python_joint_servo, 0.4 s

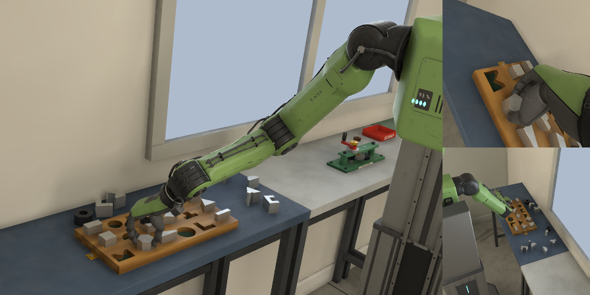R joints -3 36 84 -71 67, 395 -504 45, -12 -5 -99, 44 -90 -1, 30, tips 14 25 124, 24 70 126, 6 70 125, -10 43 56. Torso joints 888. Camera 1218 373 786, -72 -59 -37, -66 74 12
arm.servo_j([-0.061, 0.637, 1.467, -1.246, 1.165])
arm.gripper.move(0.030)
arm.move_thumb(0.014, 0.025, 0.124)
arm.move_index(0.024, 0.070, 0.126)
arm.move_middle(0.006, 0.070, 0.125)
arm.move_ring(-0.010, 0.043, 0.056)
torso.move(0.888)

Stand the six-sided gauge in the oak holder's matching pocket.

arm.servo_j([-0.062, 0.634, 1.461, -1.238, 1.167])
arm.gripper.move(0.016)
arm.move_thumb(0.017, 0.053, 0.115)
arm.move_index(0.022, 0.054, 0.122)
arm.move_middle(0.006, 0.057, 0.120)
